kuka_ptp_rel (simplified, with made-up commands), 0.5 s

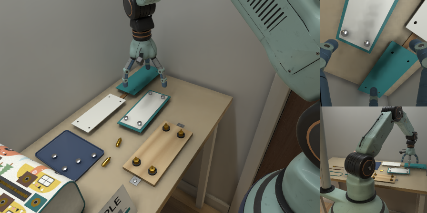R joints 12 41 83 2 50 -24, 548 -120 74, -2 0 -100, 98 19 -2, 138, tips 0 -77 147, 67 39 147, -67 38 146. Torso joints 279. Base. Camera 12 346 540, 54 -54 -65, -72 -69 -3

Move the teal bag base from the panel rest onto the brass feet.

PTP_REL {A1 0.94, A2 15.36, A3 -29.45, A4 -0.19, A5 14.09, A6 -0.42}
GRIP(137.8)
